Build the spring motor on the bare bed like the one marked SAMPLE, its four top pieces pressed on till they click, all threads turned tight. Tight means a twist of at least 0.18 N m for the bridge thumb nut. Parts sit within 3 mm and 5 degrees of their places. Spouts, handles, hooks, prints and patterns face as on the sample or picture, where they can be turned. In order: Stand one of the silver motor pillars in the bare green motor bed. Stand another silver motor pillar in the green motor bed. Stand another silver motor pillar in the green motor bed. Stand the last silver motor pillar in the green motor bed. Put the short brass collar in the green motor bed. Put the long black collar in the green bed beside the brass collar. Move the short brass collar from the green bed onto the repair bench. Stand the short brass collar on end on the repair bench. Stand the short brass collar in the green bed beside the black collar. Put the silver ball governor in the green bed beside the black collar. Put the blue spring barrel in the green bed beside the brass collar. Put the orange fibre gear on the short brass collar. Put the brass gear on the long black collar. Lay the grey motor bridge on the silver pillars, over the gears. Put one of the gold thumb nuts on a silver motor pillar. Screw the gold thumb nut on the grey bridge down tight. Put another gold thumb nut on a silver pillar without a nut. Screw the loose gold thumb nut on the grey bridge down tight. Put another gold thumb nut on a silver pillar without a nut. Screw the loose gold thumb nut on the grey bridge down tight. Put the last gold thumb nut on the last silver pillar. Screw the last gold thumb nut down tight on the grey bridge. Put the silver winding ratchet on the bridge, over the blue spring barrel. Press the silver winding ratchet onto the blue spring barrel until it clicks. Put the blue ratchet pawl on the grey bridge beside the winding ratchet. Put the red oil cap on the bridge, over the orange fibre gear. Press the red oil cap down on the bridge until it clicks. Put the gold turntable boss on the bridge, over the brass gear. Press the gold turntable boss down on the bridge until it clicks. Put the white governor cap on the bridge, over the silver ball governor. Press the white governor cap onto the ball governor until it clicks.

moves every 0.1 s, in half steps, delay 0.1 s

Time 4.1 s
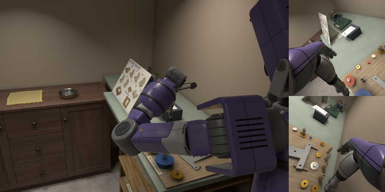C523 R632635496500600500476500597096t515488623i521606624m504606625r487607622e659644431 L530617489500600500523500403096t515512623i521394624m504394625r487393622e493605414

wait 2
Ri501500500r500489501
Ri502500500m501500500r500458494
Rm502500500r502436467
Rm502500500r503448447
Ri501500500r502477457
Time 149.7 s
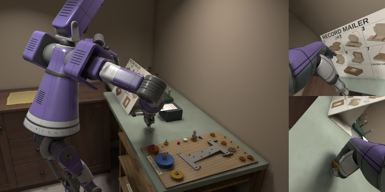C523 R516675546524597501495501600011t515528624i515565625m507544573r490540566e511582463 L450617655500600500436500423096t515512623i521394624m504394625r487393622e367604639

R496504500501500467500t500499500
R494504501500500462500
R494504501502500461500
R493504500503500458500
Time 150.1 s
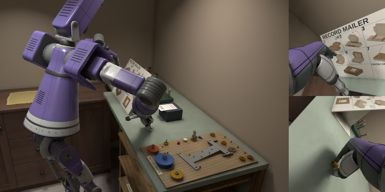C523 R516675546545589501496501600011t515528624i515565625m507544574r490540566e511585464 L450617655500600500436500423096t515512623i521394624m504394625r487393622e367605639

R496504500503500458500
R494504501501500460500
R494504501501500464500
R496504500502500468500
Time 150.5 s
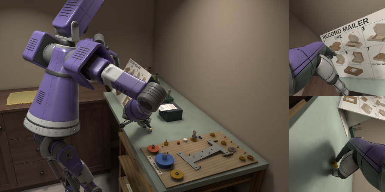C523 R516675546569573503496500600012t515528624i515565625m507544574r490540566e512593468 L450617655500600500436500423096t515512623i521394624m504394625r487393622e367605639

R497504499502500480500
hold
R500500500499500498500
hold
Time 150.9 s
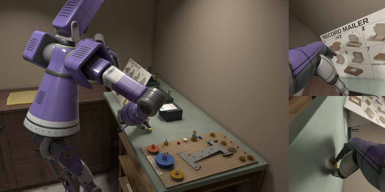C523 R515675546579562504496499600012t515527624i515565625m507544574r490540566e512598471 L450617655500600500436500423096t515512623i521394624m504394625r487393622e367605639

hold
Rt500505500i501495500
R502502499
Ri501495500
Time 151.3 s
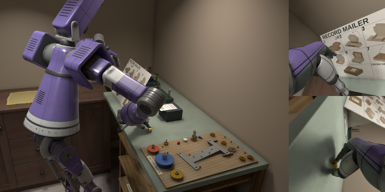C523 R515675546579561504496500600009t515530624i515563626m507544574r490540566e512598471 L450617655500600500436500423096t515512623i521394624m504394625r487393622e367604639

R500502500498498501500t500504500i500495500
Rt500504500i500495500
R500500500500500500500t500500499i500499500
Rt501505498i501494498m499500499r500500499
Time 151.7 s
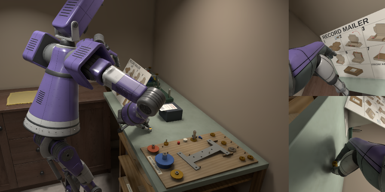C523 R515676546579562504495501600004t515533625i515560626m507544574r490540566e512598470 L450617655500600500436500423096t515512623i521394624m504394625r487393622e367604639

Rt501511497i502489496m500500497r500500497
Rt501515496i502486495
R500496500m500500497r500500497
R500492500499500503500i502486495m500500497r500500497
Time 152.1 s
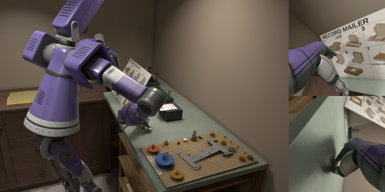C523 R515676546579562504495500600002t515534624i516558625m507544572r490540563e512598470 L450617655500600500436500423096t515512623i521394624m504394625r487393622e367605639

R501486502499500510500m500500497
R503482501500500519500m500500497r500500497
R506484501499500529500
R504488500499500536500t502514495m500500497r500501497
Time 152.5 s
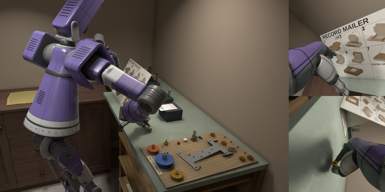C523 R515673546573569503495500600002t515534624i516558625m507544568r490540560e512595469 L450617655500600500436500423096t515512623i521394624m504394625r487393622e367605639

R507490500498500543500
R507492500498500546500
R507494500498500546500m500500497r500501498
R507496500498500546500
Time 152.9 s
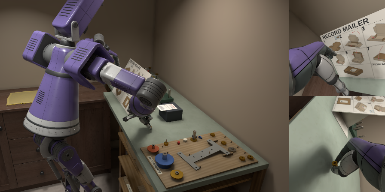C523 R516672546549587502495501600002t515534624i516558625m507544566r490541558e511585464 L450617655500600500436500423096t515512623i521394624m504394625r487393622e367604639

R509498499498500543500
R509498499499500540500t502514496m500501498r500501499
R504498500500500538500
R506498501499500533500
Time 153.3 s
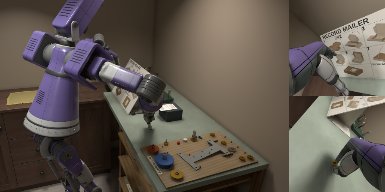C523 R516672546522598501495500600002t515534624i516558625m507545563r490543556e510581462 L450617655500600500436500423096t515512623i521394624m504394625r487393622e367605639

R506500501498500532500
R504500500497500530500
R504500500497500530500
R503500501500500531500
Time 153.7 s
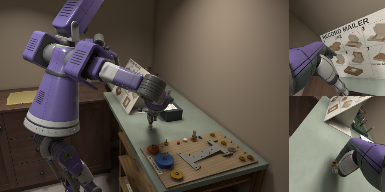C523 R517672546503600500495501600003t515534624i516558625m507545562r490543555e511581462 L450617655500600500436500423096t515512623i521394624m504394625r487393622e367605639

R503502501499500533500
R504502500498500534500
R506504501498500539500
R507506500497500542500
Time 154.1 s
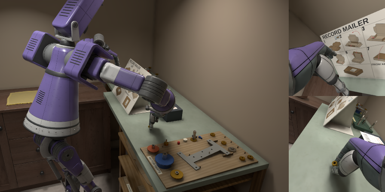C523 R517672546477597498495501600003t515534624i516558625m507545562r490543555e513583465 L450617655500600500436500423096t515512623i521394624m504394625r487393622e367605639

R506508501498500543500
R506508501498500543500e516528542
R506508501499500540500
R507506503499500533500
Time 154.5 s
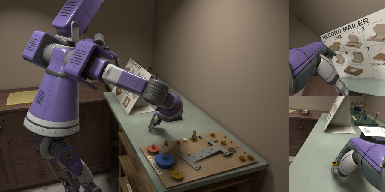C523 R517673546452588497495500600003t515534624i516558625m507545562r490543555e515588472 L450617655500600500436500423096t515512623i521394624m504394625r487393622e367604639

R503506501499502522500
hold
R499500498498500501500
hold
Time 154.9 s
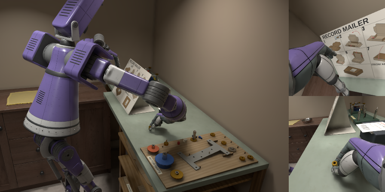C523 R518673546439579497495500600003t515534624i516558625m507545562r490543555e517592477 L450617655500600500436500423096t515512623i521394624m504394625r487393622e367604639

hold
R500504500501500502500
R500508500502500503500
R500512500502500503500
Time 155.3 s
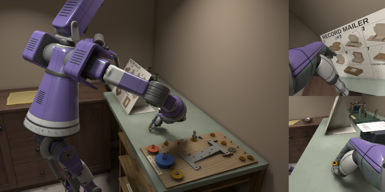C523 R517674546438578497495500600003t515534624i516558625m507545562r490543555e517593477 L450617655500600500436500423096t515512623i521394624m504394625r487393622e367604639

R500510500503500501500
hold
R498498501500500500500
hold
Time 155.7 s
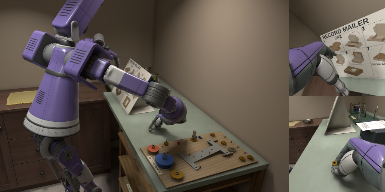C523 R518675546437578498495498600003t516534624i516558625m507545562r490543555e517594478 L450617655500600500436500423096t515512623i521394624m504394625r487393622e367604639

R500500500
hold
hold
hold
Rt500508498i501492498
